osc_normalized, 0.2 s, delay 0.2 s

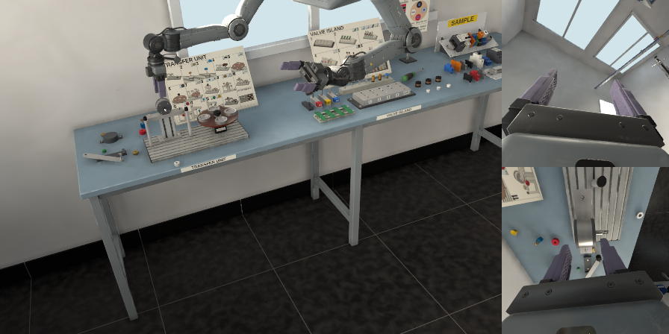R 642 -328 1062, 8 1 -100, 14 99 2, 52. L 423 290 1243, 96 -6 28, 18 90 -40, 94. Base. Camera 1352 1465 1871, -44 -71 -55, -81 58 -9

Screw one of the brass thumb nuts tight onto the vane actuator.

[0.000, 0.000, 0.000, 0.000, 0.000, 0.000, -0.10, 0.000, 0.000, 0.000, 0.000, 0.000, 0.000, -1.00, 0.098, -0.059, 0.030]
